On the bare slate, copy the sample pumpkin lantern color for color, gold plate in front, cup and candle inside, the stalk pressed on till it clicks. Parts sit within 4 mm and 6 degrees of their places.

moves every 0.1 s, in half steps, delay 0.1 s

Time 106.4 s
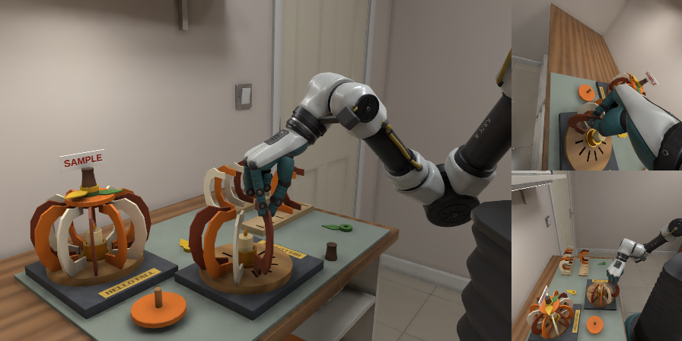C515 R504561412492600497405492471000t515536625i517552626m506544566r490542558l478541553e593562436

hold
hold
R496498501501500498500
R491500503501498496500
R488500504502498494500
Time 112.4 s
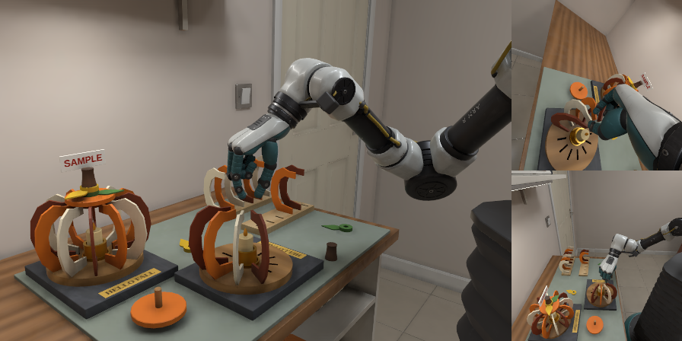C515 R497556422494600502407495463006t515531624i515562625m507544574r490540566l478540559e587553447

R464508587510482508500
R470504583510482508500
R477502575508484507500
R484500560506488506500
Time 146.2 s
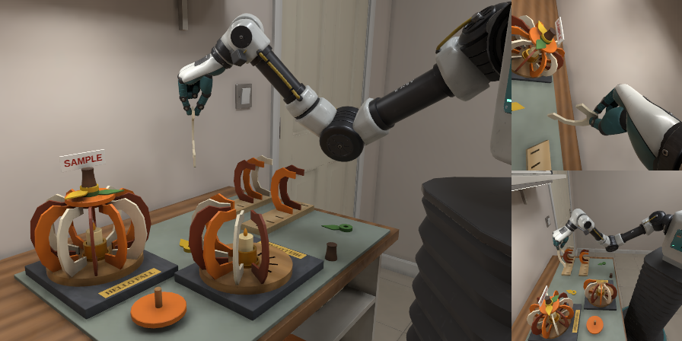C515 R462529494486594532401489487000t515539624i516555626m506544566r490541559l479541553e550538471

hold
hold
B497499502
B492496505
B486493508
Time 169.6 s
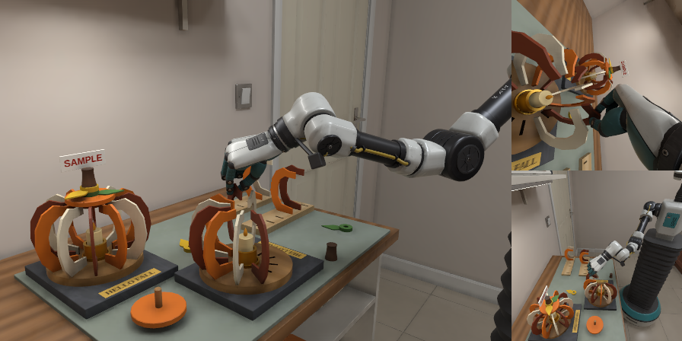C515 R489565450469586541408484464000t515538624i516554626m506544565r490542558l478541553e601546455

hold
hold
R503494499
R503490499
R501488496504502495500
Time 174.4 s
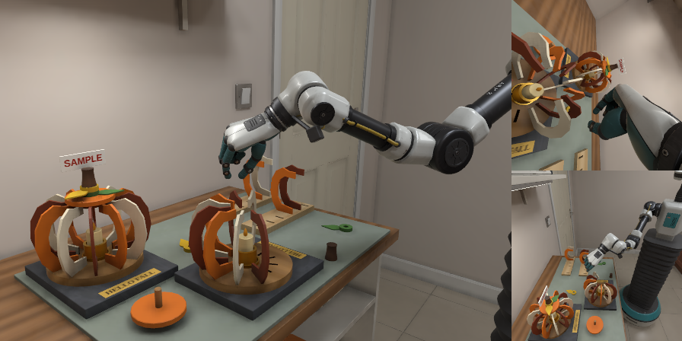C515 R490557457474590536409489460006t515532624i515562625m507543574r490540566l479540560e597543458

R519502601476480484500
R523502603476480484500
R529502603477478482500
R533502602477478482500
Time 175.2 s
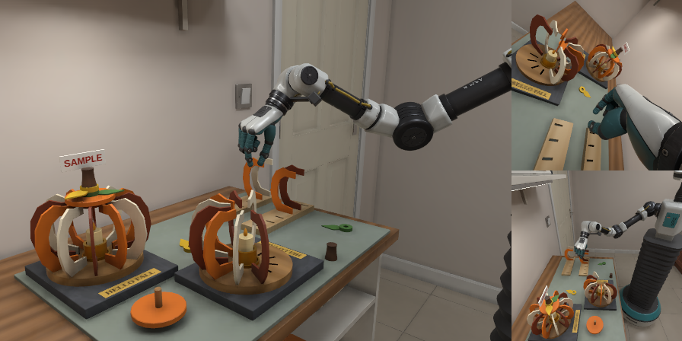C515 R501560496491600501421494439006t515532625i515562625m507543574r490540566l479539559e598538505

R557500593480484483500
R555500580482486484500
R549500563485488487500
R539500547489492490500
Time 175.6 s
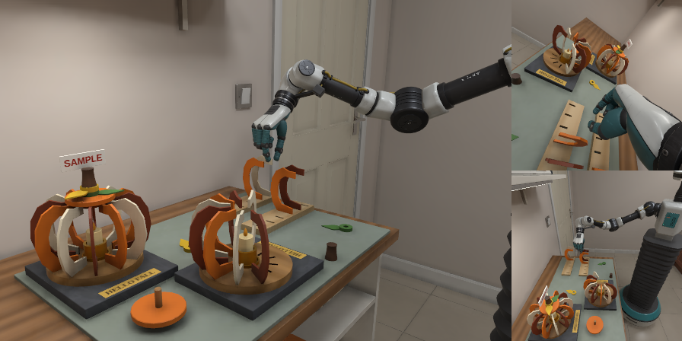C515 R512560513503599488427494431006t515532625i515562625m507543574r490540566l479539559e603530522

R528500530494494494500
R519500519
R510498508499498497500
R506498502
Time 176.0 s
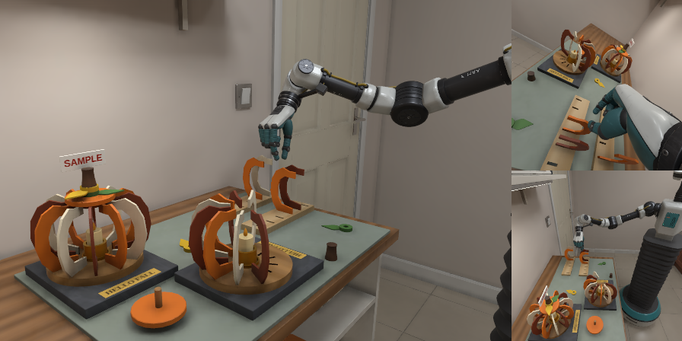C515 R517561519508598484430494429006t515532625i515562625m507543574r490540566l479539559e605526527

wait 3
R504496499
hold
R505504497
R505516497
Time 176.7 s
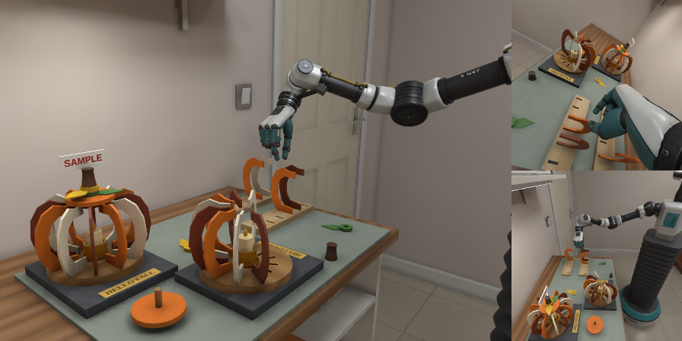C515 R517561519508598484430494429006t515532625i515562625m507543574r490540566l479539559e605526527

R506528496
R503534497
R503534497
R503530497
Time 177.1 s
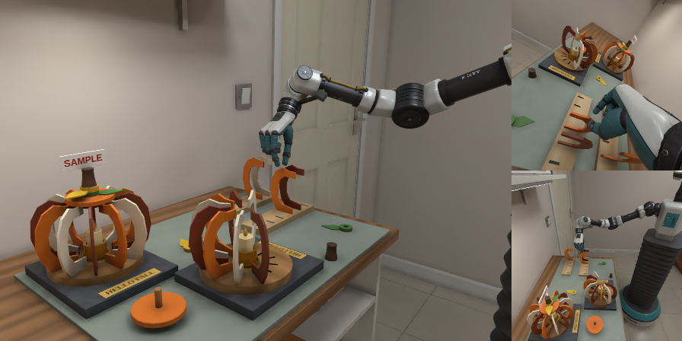C515 R517566519508598484430494429006t515532625i515562625m507543574r490540566l479539559e606528526

R504520499
R504510499
R504502499
hold
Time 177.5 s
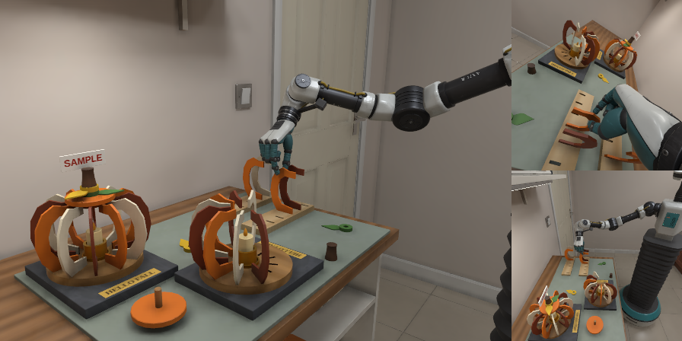C515 R517571519508598484430494429006t515532625i515562625m507543574r490540566l479539559e606529525

hold
R503496497t500505500i501495500
hold
Rt500505500i501495500
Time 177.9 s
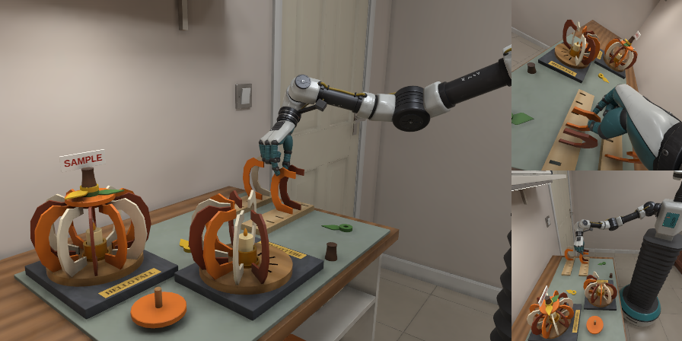C515 R517572519508598484430494429003t515534625i516560626m507543574r490540566l479539559e606529525

Rt500505500i500495500
Rt500505500i500495500
Rt500505500i500494500
Rt501503499i501496499
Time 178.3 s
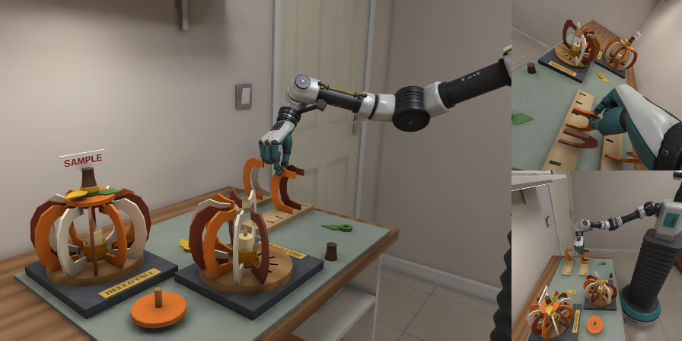C515 R517572519508598484430494429000t515538625i516556626m507543574r490540566l479539559e606529525

Rt501507497i502492497m500500497r500500497l500501498
Ri501494497l501500497
R504490499i500497498m500500497r500500497
R504482499i500498498m500500497r500500497l501501498
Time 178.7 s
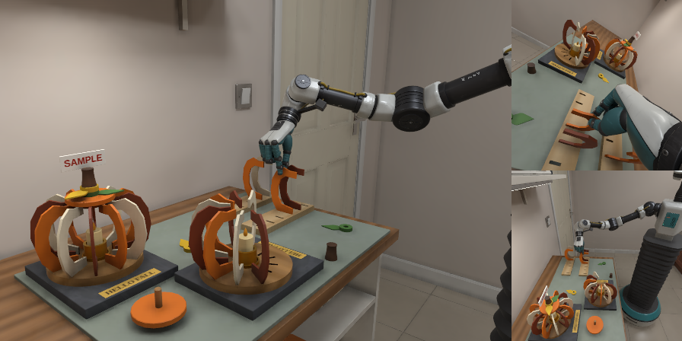C515 R517572519508598484430494429000t515536625i517552626m507543572r490540564l479539557e606529525

R504472499i501498498m500500497r500500497l500500498
R503464497
R497454489500504500500m500500497r500500497l500500498
R492452478498510499500
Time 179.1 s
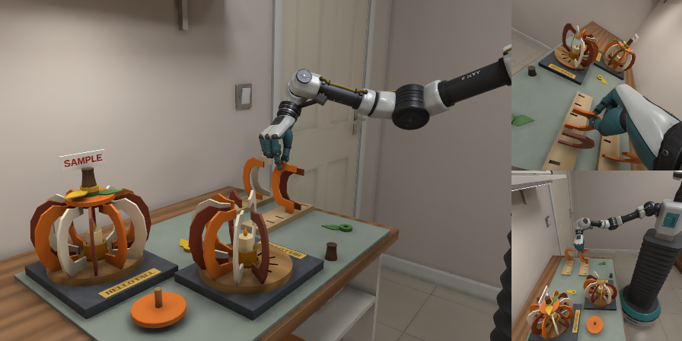C515 R517567519508598484430494429000t515539624i517555626m507543568r490540561l479539555e606528526

R486460461500520500500i500493498m500501498r500501498
R479472449500526500500m500501498l500501499
R475480435500532500500
R473482430499538502500
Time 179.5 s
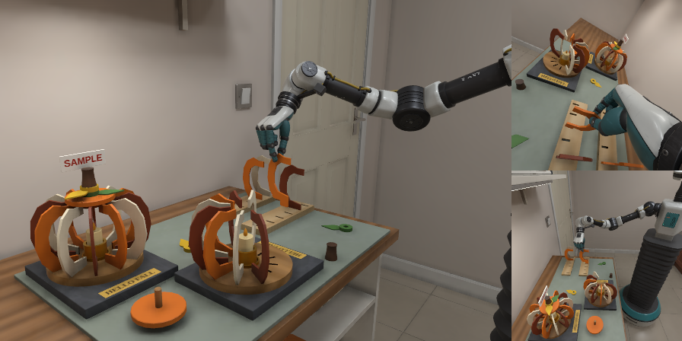C515 R513561511506598483421494439000t515539624i516555626m507544566r490541559l479540553e606529526

R478486427499540502500
R482490428499542502500
R487492430500542500500
R492492430500542500500
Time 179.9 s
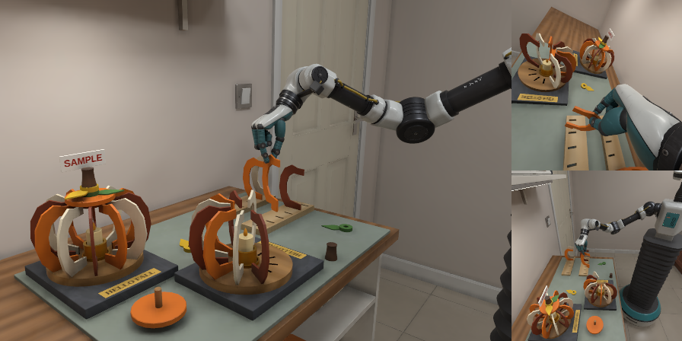C515 R508559498501598481407494463000t515539624i516555626m507545565r490541559l478541553e606536520

R496494431500542500500
R501494433500540500500
R505494434500542500500
R508492437502542501500
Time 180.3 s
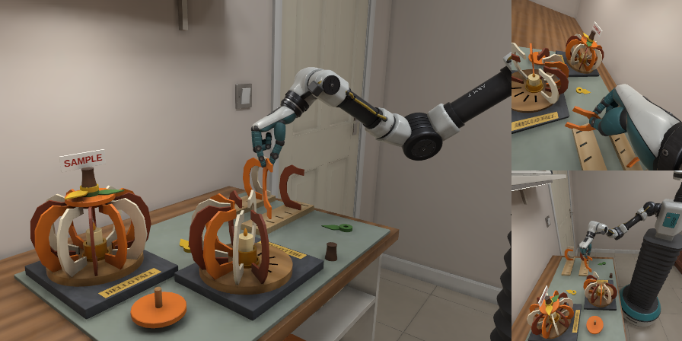C515 R507558485496598481401494489000t515539624i516555626m507545565r490541559l478541553e605545507

R512494439502542501500
R514494439502542501500
R514494439500540500500
R514494439500540500500
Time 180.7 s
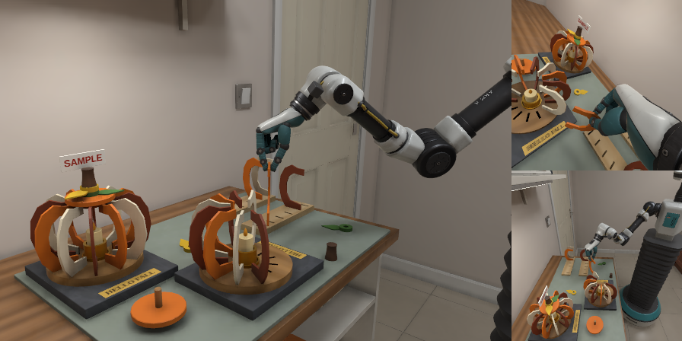C515 R508557473491598483402494518000t515539624i516555626m507545565r490541559l478541553e605552489

R513498441500540500500
R512500439500542500500
R510504440502540501500
R508506439502540501500
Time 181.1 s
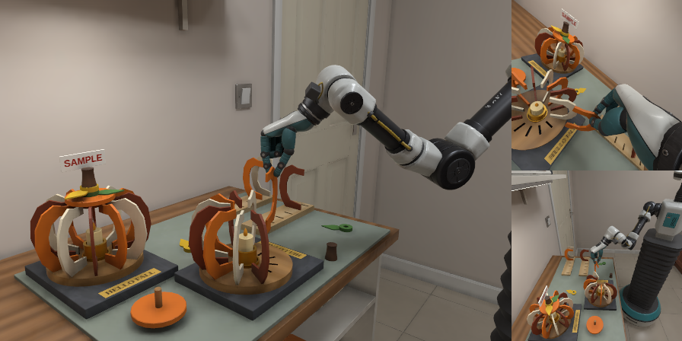C515 R510558462487598486410494544000t515539624i516555626m507545565r490541559l478541553e606554471

R505508447503536499500
R503508453500532500500
R499508464500526500500
R499506472500520500500
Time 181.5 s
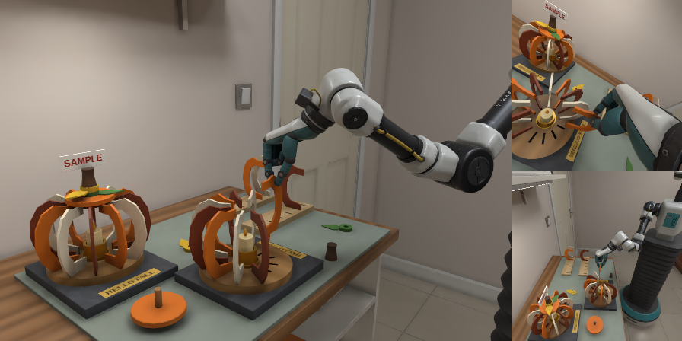C515 R510560452484598490423494563000t515539624i516555626m507545565r490541559l478541553e607552455

R500502481502514501500
R503500486500508500500
R503498492500504500500
hold
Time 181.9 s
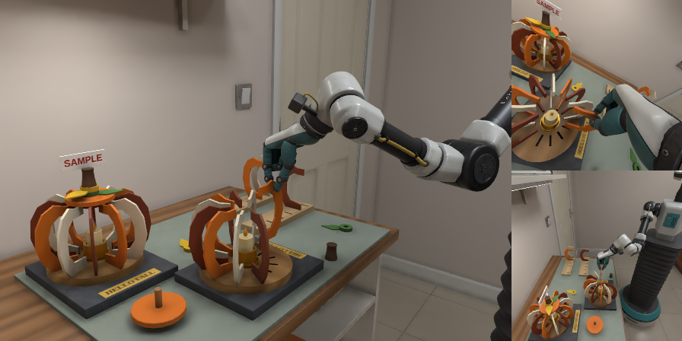C515 R510561449483598491429494570000t515539624i516555626m507545565r490541559l478541553e607550450

hold
R499498491502498501500
R495500484504498499500t500505498r499501499
R494500485
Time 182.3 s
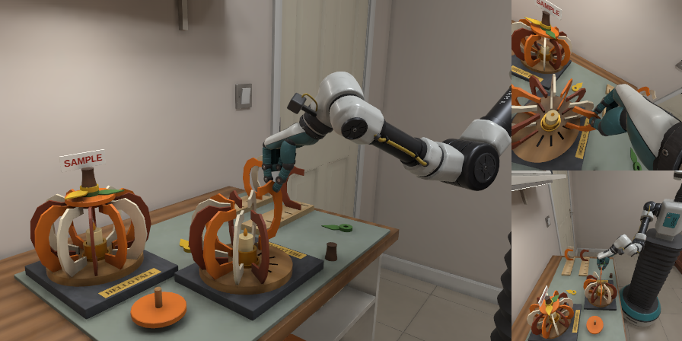C515 R509561448483598492429494570000t515539624i516555626m507545565r490541559l478541553e607549450

R498500493
R503500499
hold
hold
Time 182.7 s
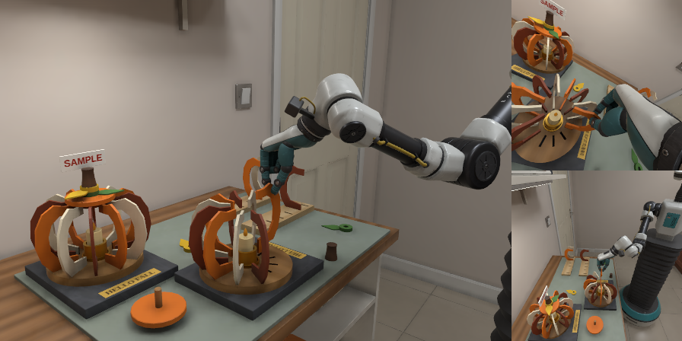C515 R508562447484598493428493569000t515539624i516554626m507545565r490542558l478541553e606548449

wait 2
R503498499
R502500501500502500500
R504502501
R504502501
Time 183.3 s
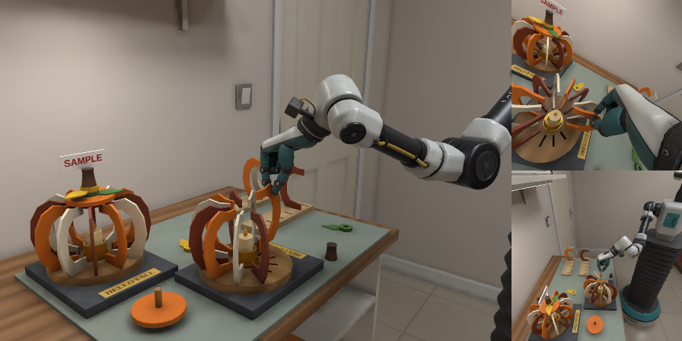C515 R508562447484598493429493570000t515539624i516554626m507545565r490542558l478541553e606548449

R504502499
R503502499
R503502499
R503502499
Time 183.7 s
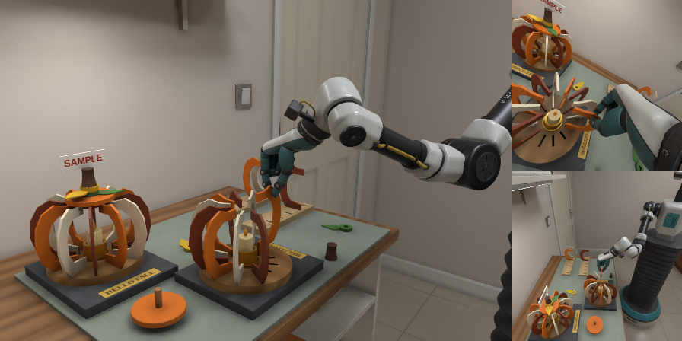C515 R509564447484598493429493570000t515539624i516554626m507545565r490542558l478541553e607549449

hold
hold
R503496499
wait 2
R503500499
R503504499
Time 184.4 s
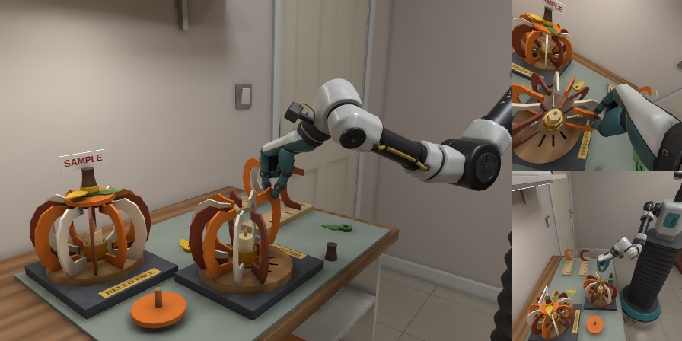C515 R509564447484598493429493570000t515539624i516554626m507545565r490542558l478541553e607549449

R503508499
R503508499
R503506499
R503504499t501504499i501495498
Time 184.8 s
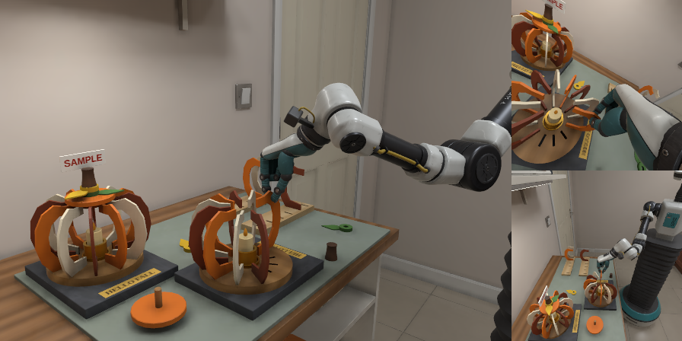C515 R508566447484598493429493570000t515539624i516554626m507545565r490542558l478541553e607550449

Rt500501500i500498500
Rt500499500i500501500
Rt500497500i500503500
R503496499t500495500i499505500
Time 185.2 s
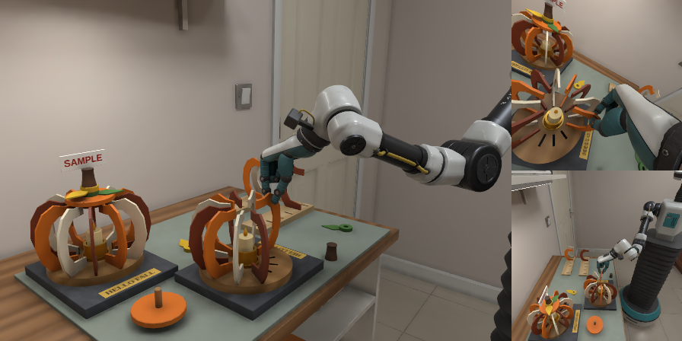C515 R508567447484598493429493570000t515537624i516555626m507545565r490542558l478541553e608550449

Rt500493500i499508499m500499503r500500502l500500502
Rt500496500i499505500m500499505r500500504
Rm500500504r500499503l501498503
Rm500501504r500500502l501498503
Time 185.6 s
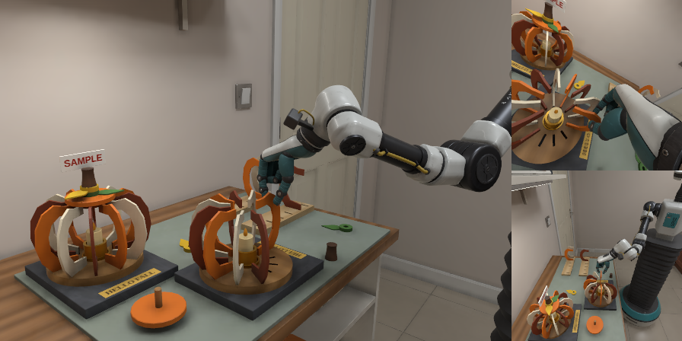C515 R508567447484598493429493570006t515531624i515562625m507544569r490542561l478541555e608550449

R503490499m500501503r500500502l501499504
R503480499r500500502
R503464499m499500502r500500502l500500502
R503454499r500500502l500500501
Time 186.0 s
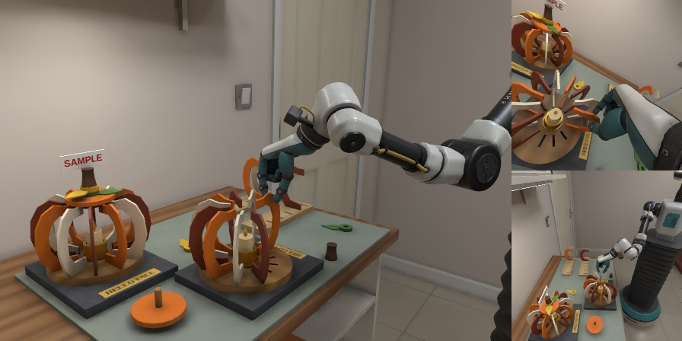C515 R508565447484598493429493570007t515531624i515562626m507545572r490541563l479539559e607550449

R502446507500496500500
R501448517500490500500m500499501
R495462534498480499500r500499501
R494480544498474499500m500499501
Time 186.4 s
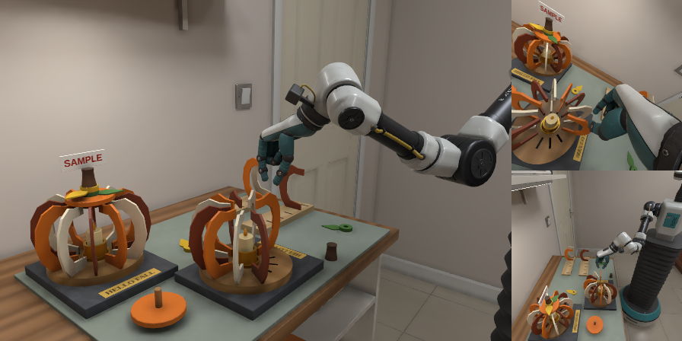C515 R508556449484598492426493567007t515531624i515562626m506544573r490541565l478539559e605547450

R491494558498468499500
R491496564500462500500
R492500567501460498500
R494500568501458498500
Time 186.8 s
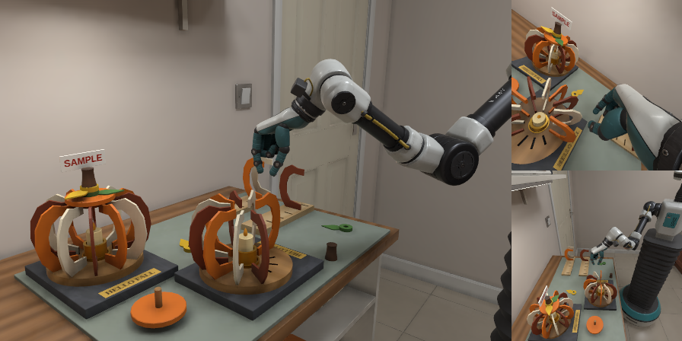C515 R506555460487598488413494549006t515531624i515562626m506543574r490540566l478539559e603549462

R496502568499458497500
R496502568498458499500
R498502569498460499500
R500502568498460499500
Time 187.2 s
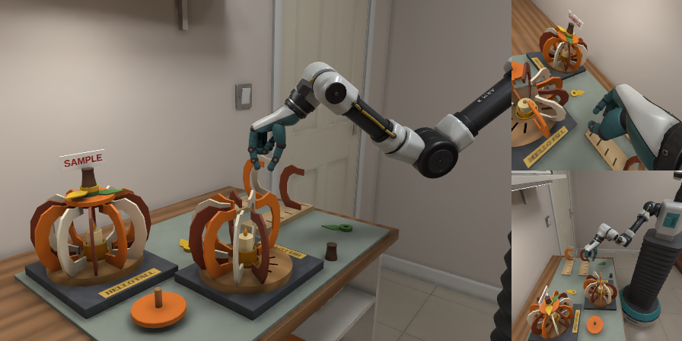C515 R505557474492599485403496523006t515531624i515562626m506543574r490540566l478539559e602550481

R505502567501458498500
R509502568500458500500
R513502570500458500500
R514502570498458499500
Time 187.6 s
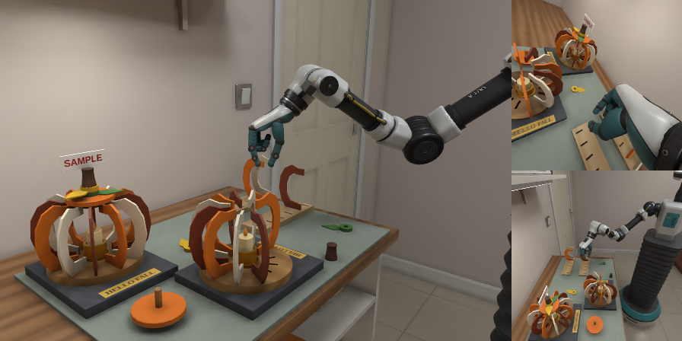C515 R506558487497599484400496495006t515531624i515562626m506543574r490540566l478539559e603546500

R518500572498458499500
R521502575498458499500
R528502575498460499500
R531502576498458499500
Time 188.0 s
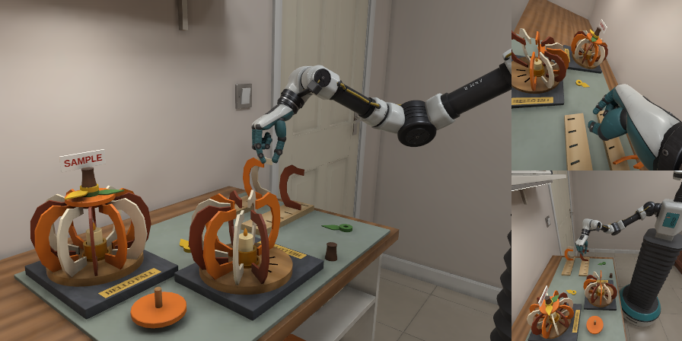C515 R509559501502599483405497468006t515531624i515562626m506543574r490540566l478539559e606538518

R538500576497458501500
R543500573497460501500
R545500568497464501500
R544502559497468501500
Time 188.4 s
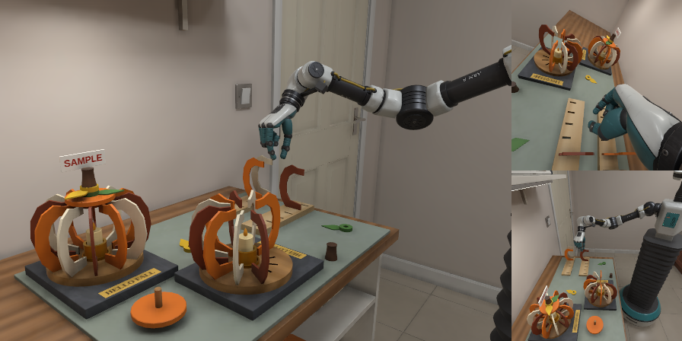C515 R516560516506598483418496444006t515531624i515562626m506543574r490540566l478539559e610529530

R537502548497474501500
R532502538499480502500
R523500525499486502500
R518500515500492500500
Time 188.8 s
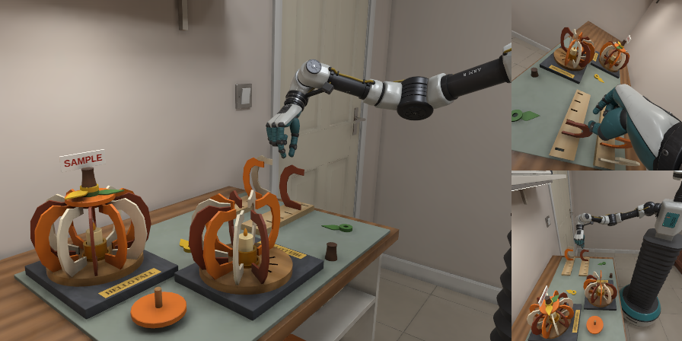C515 R522561525508598483428494431006t515531624i515562626m506543574r490540566l478539559e612523535

R511498506
hold
R503496499500500500500
hold
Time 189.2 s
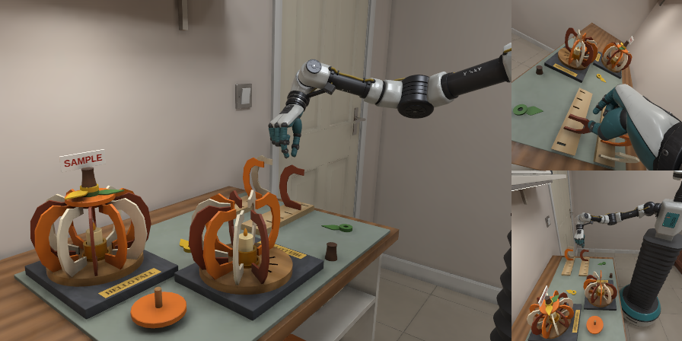C515 R524561527508598483430494429006t515531624i515562626m506543574r490540566l478539559e613522536

hold
R503506497
R502516494500498500500
R502528494
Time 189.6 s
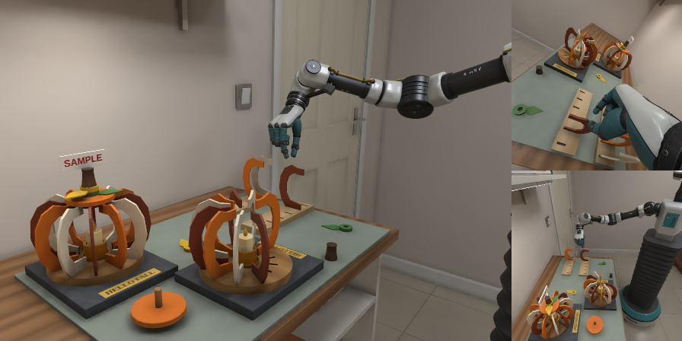C515 R524562527508598483430494429006t515531624i515562626m506543574r490540566l478539559e613522536

R501534496
R503534499
R505530497
R505520497
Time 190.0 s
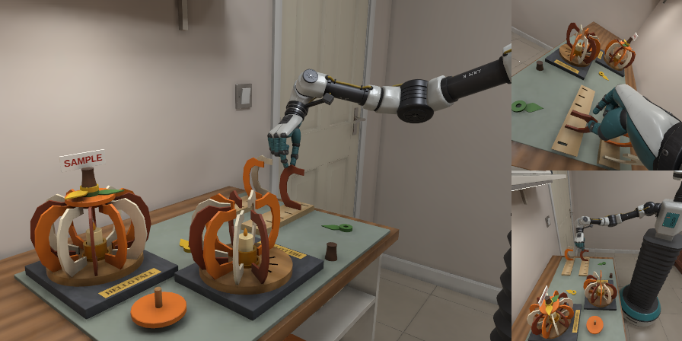C515 R523569527508598483431494428006t515531624i515562626m506543574r490540566l478539559e612525534

R505512497
R503504499
hold
hold
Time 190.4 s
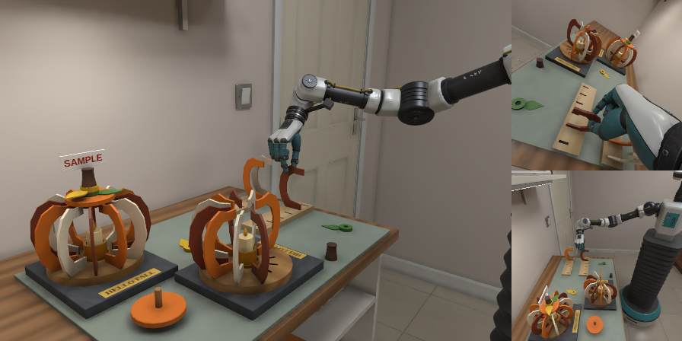C515 R524572527508598483430494428006t515531624i515562626m506543574r490540566l478539559e612526533

Rt500504500i501494500
hold
Rt500504500i501494500
Rt500504500i500494499
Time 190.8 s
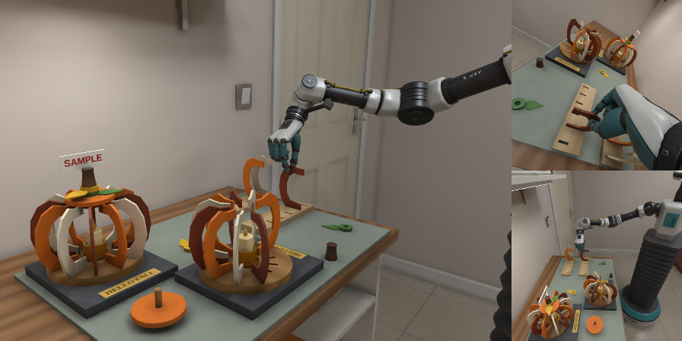C515 R524572527508598483430494428001t515535624i516557626m506543574r490540566l478539559e612527533

Rt500504500i500494499
Rt500504500
Rt500502499i500497499
Rt501506498i501494498m500500497r500500498l501500498
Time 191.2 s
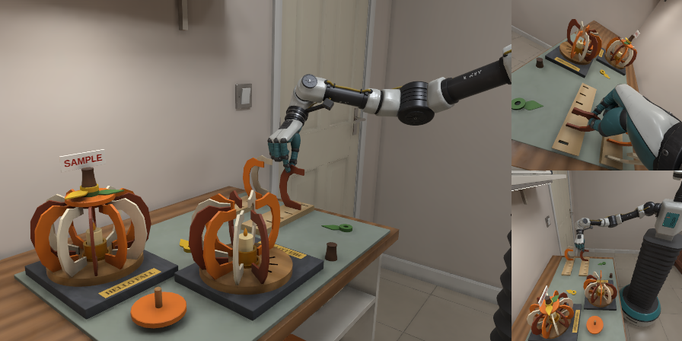C515 R524572527508598483430494428000t515537625i516554626m506543574r490540566l478539559e612526533

R503494497r500500497
R503488497t501507498i501493498m500500497l501500497
R503480497m500500497r500500497
R505470497m500500497r500500497l500500497
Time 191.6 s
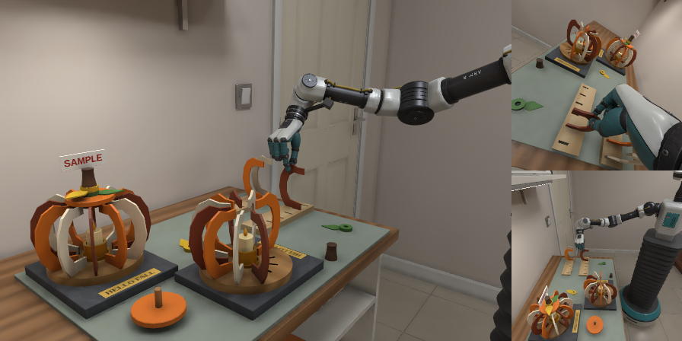C515 R524571527509598483430494428000t515537624i516553626m506543571r490540563l479539557e612526533

R503462497500502500500m500500497
R496456486500506500500m500500497r500501497l500501498
R488456473500512500500
R480466453500522500500
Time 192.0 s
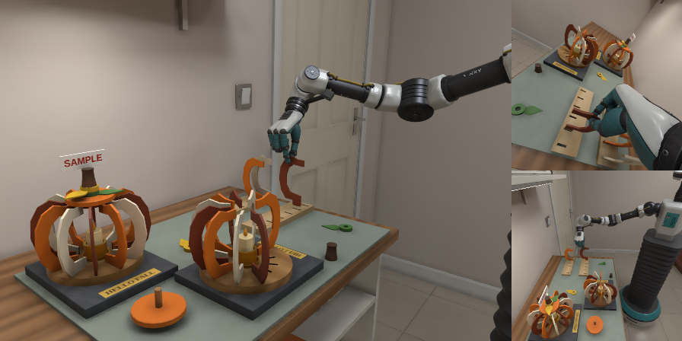C515 R523564525508598483429494430000t515537624i516553626m506543567r490541560l479540554e612524535

R474478440500530500500m500501498r500501499l500501499
R470488427500536500500
R471490423500540500500
R477492418500542500500
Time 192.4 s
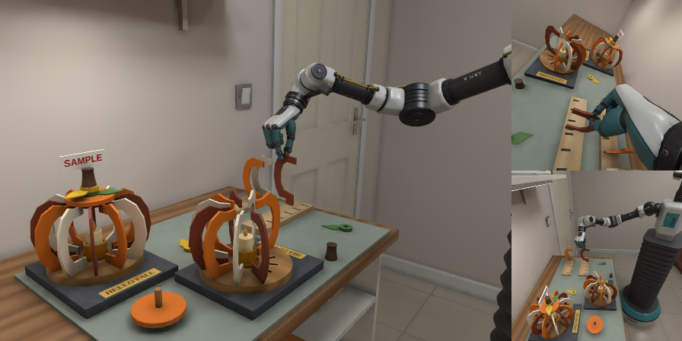C515 R517561514505598482416495446000t515537624i516553626m506544565r490542558l478541553e613527533

R482492420500544500500
R490496423499544502500
R495496427499544502500
R503498429499544502500
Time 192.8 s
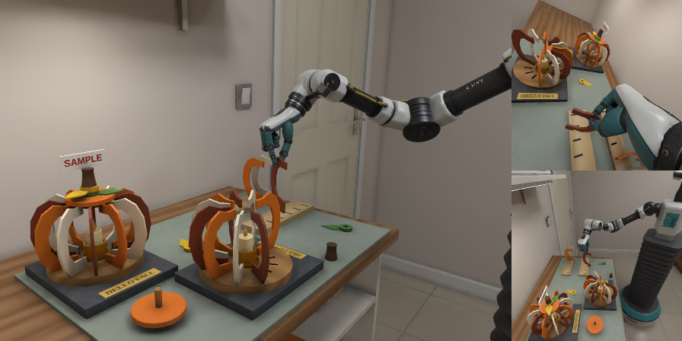C515 R513560499500598481404494472000t515537624i516553626m506544565r490542558l478541553e613537526

R508496433502544501500
R515498436502542501500
R519496437500542500500
R523496438500544500500
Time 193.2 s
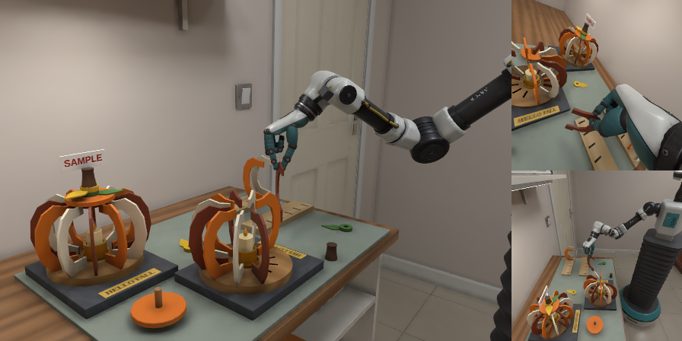C515 R514560487494598482400494501000t515537624i516553626m506544565r490542558l478541553e613548513

R526494441500544500500
R530496443502542501500
R532496443503542499500
R532494443501542498500
